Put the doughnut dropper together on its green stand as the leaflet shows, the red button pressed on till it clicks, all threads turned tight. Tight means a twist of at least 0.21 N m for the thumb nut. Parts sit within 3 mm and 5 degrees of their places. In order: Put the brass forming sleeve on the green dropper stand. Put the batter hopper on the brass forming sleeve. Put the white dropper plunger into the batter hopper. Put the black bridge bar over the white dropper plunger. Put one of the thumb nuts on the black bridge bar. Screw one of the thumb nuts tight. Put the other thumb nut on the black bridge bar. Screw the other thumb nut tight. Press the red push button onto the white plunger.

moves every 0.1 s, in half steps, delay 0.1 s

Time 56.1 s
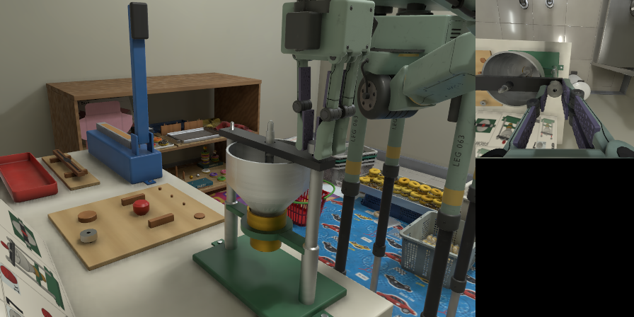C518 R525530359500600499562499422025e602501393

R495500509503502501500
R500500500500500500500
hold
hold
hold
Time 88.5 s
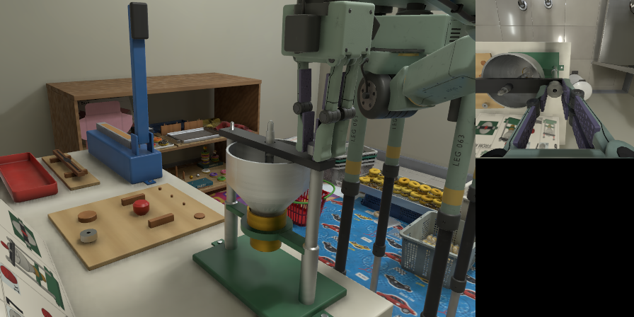C518 R525530359500600500568500427027e602503392

R497498503500390500500
R499500503501392502500
R498500501501392502500
R498500501500392500500
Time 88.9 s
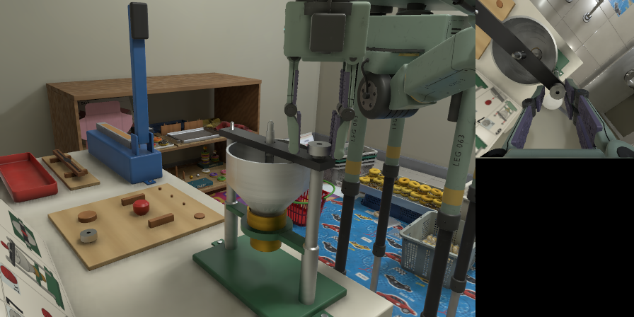C518 R525530360500600500600500498035e603499394

R500500500500392500500
R500500500500392500500e503470516
R500500500500390500500
R500498500500392500500e502494504
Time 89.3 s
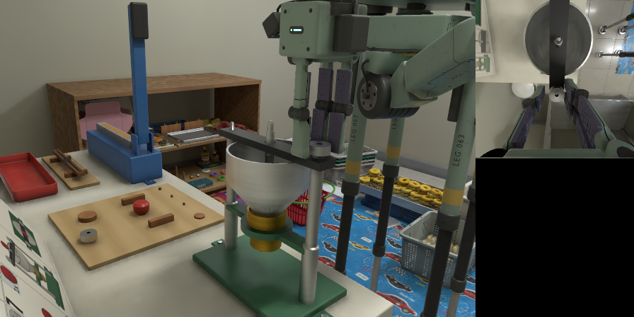C518 R524530360500600500570500571035e603493397

R500498500500392500500
R499500498500390500500e501506497
R500500500500392500500
R500502500500392500500e502504499
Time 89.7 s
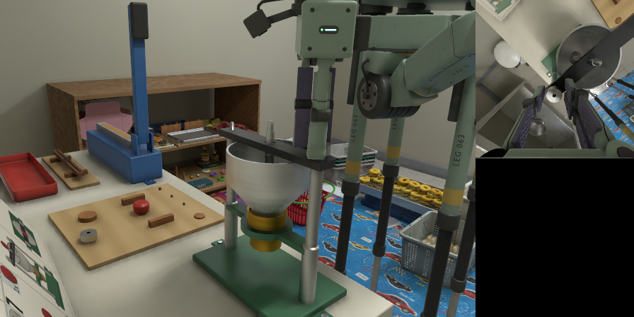C518 R524530360500600500497500600035e603492398

R502500499500390500500e502504499
R500500500500394500500e503500501
R501498502500392500500e499500498
R499498503500392500500
